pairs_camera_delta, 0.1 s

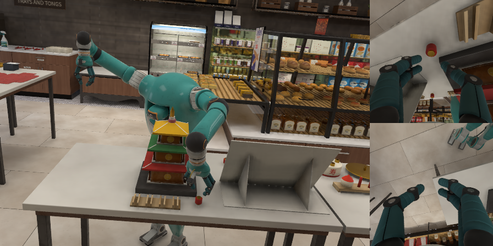R -543 -219 1642, -8 94 32, 97 15 -20, 27, tips 0 -23 145, 12 22 147, -12 21 147. L 57 252 1165, 8 80 60, -89 -21 40, 37, tips 0 28 145, 12 -27 146, -12 -27 147. Base. Camera 678, 8 -94 -32

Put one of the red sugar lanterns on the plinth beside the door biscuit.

R: position x=+0 y=+0 z=+0 grip=+1 thumb thumb_x=+0 thumb_y=+0 thumb_z=+0 index index_x=+0 index_y=+0 index_z=+0 middle middle_x=+0 middle_y=+0 middle_z=+0 | L: position x=-3 y=+25 z=+9 rotation rx=+0.0 ry=+0.0 rz=+0.0 grip=-1 thumb thumb_x=+0 thumb_y=-2 thumb_z=+0 index index_x=+0 index_y=+2 index_z=+0 middle middle_x=+0 middle_y=+2 middle_z=+0 | base forward=+0 left=+0 turn_left=+0.0
